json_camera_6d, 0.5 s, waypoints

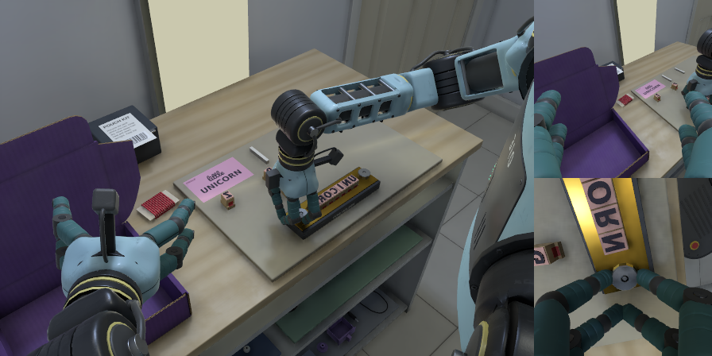R 47 67 907, -1 73 68, 44 62 -65, 19, tips 18 -16 131, 19 19 130, -19 5 127, -19 -5 127. L -154 48 533, -14 -39 91, 99 2 17, 112, tips 19 66 131, 19 -66 131, -19 -66 131, -19 66 131. Base. Camera 720, 1 -73 -68
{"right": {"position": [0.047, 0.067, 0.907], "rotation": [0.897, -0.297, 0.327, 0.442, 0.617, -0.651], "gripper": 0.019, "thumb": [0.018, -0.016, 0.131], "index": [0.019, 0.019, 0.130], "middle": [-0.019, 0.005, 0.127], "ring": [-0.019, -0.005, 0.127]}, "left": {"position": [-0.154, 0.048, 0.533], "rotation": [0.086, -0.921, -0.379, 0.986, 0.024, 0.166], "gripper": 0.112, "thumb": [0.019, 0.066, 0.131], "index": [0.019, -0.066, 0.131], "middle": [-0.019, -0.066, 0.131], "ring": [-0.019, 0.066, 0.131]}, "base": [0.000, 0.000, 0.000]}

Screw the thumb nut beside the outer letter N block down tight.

{"right": {"position": [0.046, 0.064, 0.911], "rotation": [0.990, -0.090, 0.107, 0.139, 0.677, -0.723], "gripper": 0.003, "thumb": [0.019, 0.011, 0.117], "index": [0.018, -0.016, 0.110], "middle": [-0.019, -0.019, 0.111], "ring": [-0.019, 0.018, 0.111]}, "left": {"position": [-0.154, 0.048, 0.533], "rotation": [0.087, -0.921, -0.379, 0.986, 0.024, 0.167], "gripper": 0.112, "thumb": [0.019, 0.066, 0.131], "index": [0.019, -0.066, 0.131], "middle": [-0.019, -0.066, 0.131], "ring": [-0.019, 0.066, 0.131]}, "base": [0.000, 0.000, 0.000]}
